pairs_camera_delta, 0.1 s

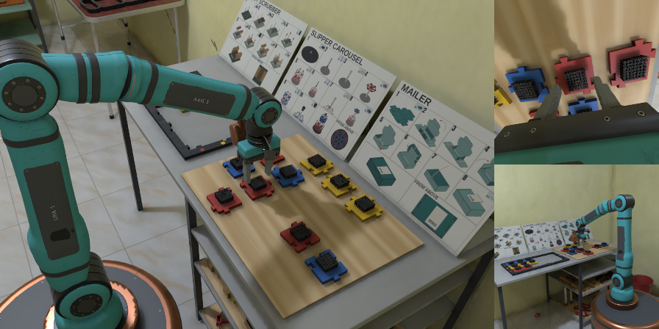R 29 28 1271, -2 77 64, -86 31 -40, 58. Camera 893, 2 -77 -63

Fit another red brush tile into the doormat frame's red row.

position x=+1 y=+7 z=+6
